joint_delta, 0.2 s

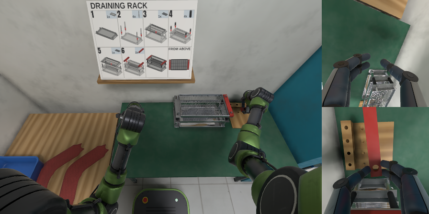R joints 31 28 70 16 -58 138, 634 -550 941, 2 -20 -98, -100 -5 -1, 20, tips 0 -18 144, 12 19 146, -12 19 146. L joints -23 -5 131 -27 -78 -153, 487 120 1064, 26 4 -96, 95 16 26, 22, tips 0 20 145, 12 -19 146, -12 -19 146. Torso joints 721. Base. Head 0 55. Camera 106 -2 1716, 57 0 -82, 0 -100 0

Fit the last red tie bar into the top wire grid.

R517493581562394410485t500517494i500483494m500483494 Lt500500500i500500500m500500500 B500500500
